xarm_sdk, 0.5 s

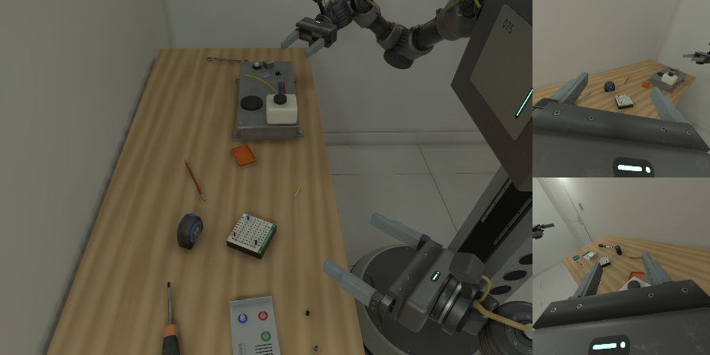R 503 -336 1082, 64 76 -12, 76 -65 -5, 70. L 468 328 1133, 72 -69 -10, -70 -71 -10, 110. Camera 601 617 1577, -1 -69 -73, -100 2 0
right.set_servo_cartesian([503.2, -335.8, 1081.9, -159.0, -82.3, 28.7])
right.set_gripper_position(541)
left.set_servo_cartesian([467.6, 328.5, 1132.7, -135.4, -81.7, -88.8])
left.set_gripper_position(850)

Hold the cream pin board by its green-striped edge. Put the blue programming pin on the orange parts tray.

right.set_servo_cartesian([540.2, -218.0, 1044.8, -173.5, -72.9, 44.1])
right.set_gripper_position(129)
left.set_servo_cartesian([496.3, 265.4, 1072.9, -170.9, -72.2, -48.3])
